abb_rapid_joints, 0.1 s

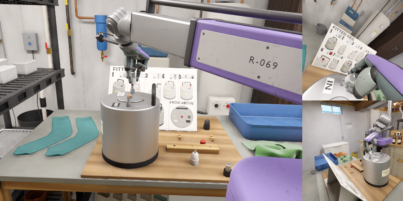R joints -46 96 184 -34 -80 66, 622 455 286, 1 0 -100, 95 -32 1, 17, tips 15 30 122, 24 62 123, 6 61 123, -8 29 64, -17 31 56. Torso joints 712. Base. Camera -218 324 490, 94 7 -32, 8 -100 3
MoveAbsJ [-46.0,96.4,183.6,-33.9,-79.9,65.9], vmax, fine, tool0;
g_MoveTo 17.0;
Set_thumb [15.0,29.6,121.9];
Set_index [23.9,61.7,122.7];
Set_middle [6.1,61.5,123.2];
Set_ring [-7.6,28.8,64.1];
Set_little [-16.9,30.8,56.5];
Set_torso [712.0];
Set_base [0.0,0.0,0.0];

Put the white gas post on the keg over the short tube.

MoveAbsJ [-46.0,95.7,182.3,-34.0,-79.3,66.4], vmax, fine, tool0;
g_MoveTo 1.6;
Set_thumb [15.6,42.8,117.8];
Set_index [22.9,56.5,121.7];
Set_middle [5.8,55.1,120.9];
Set_ring [-7.8,29.0,62.8];
Set_little [-15.8,31.0,57.1];
Set_base [0.0,-0.2,0.0];
